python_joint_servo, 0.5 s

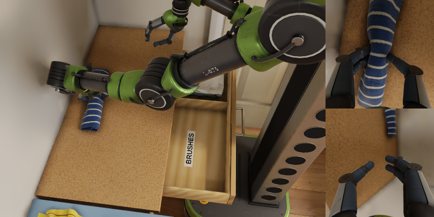R joints 19 -21 125 12 -102 -26, 417 -244 866, 70 25 -67, 69 0 72, 24, tips 0 -21 146, 12 20 147, -12 20 146. L joints -15 35 43 31 -104 19, 595 -16 780, 12 -33 -94, -98 -20 -6, 32, tips 0 24 145, 12 -23 146, -12 -27 147. Torso joints 644. Base. Camera 233 633 1697, 10 -56 -82, -99 -14 -3
right.servo_j([0.330, -0.369, 2.182, 0.217, -1.783, -0.449])
right.gripper.move(0.024)
right.move_thumb(0.000, -0.021, 0.146)
right.move_index(0.012, 0.020, 0.147)
right.move_middle(-0.012, 0.020, 0.146)
left.servo_j([-0.264, 0.619, 0.743, 0.545, -1.823, 0.336])
left.gripper.move(0.032)
left.move_thumb(0.000, 0.024, 0.145)
left.move_index(0.012, -0.023, 0.146)
left.move_middle(-0.012, -0.027, 0.147)
torso.move(0.644)
base.move(0.000, 0.000, 0.000)

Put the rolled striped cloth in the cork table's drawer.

right.move_thumb(0.000, -0.022, 0.146)
right.move_index(0.012, 0.021, 0.147)
left.servo_j([-0.266, 0.624, 0.735, 0.550, -1.835, 0.344])
left.gripper.move(0.008)
left.move_thumb(0.000, 0.016, 0.144)
left.move_index(0.012, -0.015, 0.145)
left.move_middle(-0.012, -0.017, 0.145)
